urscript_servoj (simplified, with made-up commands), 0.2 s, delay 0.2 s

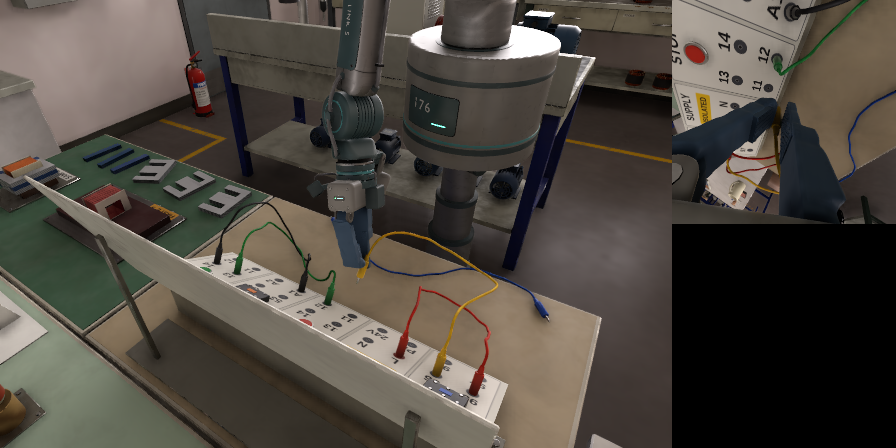R joints -14 58 109 -71 -15 -26, 559 199 922, 22 32 -92, -88 -34 -33, 11. Torso joints 405. Camera 917 609 1418, -48 -64 -60, -78 62 -4
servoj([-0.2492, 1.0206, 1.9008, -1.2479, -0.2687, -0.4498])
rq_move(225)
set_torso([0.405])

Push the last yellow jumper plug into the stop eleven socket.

servoj([-0.2207, 1.1354, 1.7817, -1.2853, -0.3862, -0.4405])
rq_move(255)
